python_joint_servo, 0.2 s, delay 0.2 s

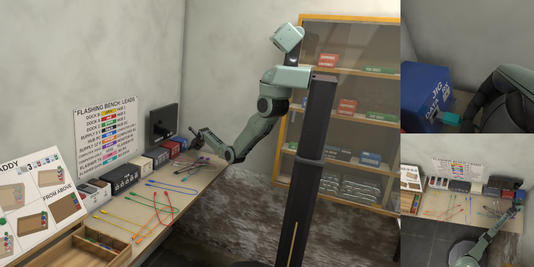R joints 39 29 70 -13 -53 70, 669 -481 32, 59 2 -81, -5 -100 -6, 0, tips 23 45 129, 25 63 131, 8 53 79, -13 51 70. Torso joints 604. Base. Camera -84 1369 817, 33 -89 -31, -93 -37 7
arm.servo_j([0.684, 0.505, 1.215, -0.219, -0.929, 1.228])
arm.gripper.move(0.000)
arm.move_thumb(0.023, 0.045, 0.129)
arm.move_index(0.025, 0.063, 0.131)
arm.move_middle(0.008, 0.053, 0.079)
arm.move_ring(-0.013, 0.051, 0.070)
torso.move(0.604)
base.move(0.000, 0.000, 0.000)

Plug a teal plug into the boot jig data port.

arm.servo_j([0.674, 0.520, 1.183, -0.232, -0.903, 1.247])
arm.move_thumb(0.023, 0.048, 0.127)
arm.move_index(0.026, 0.059, 0.128)
arm.move_ring(-0.014, 0.051, 0.070)
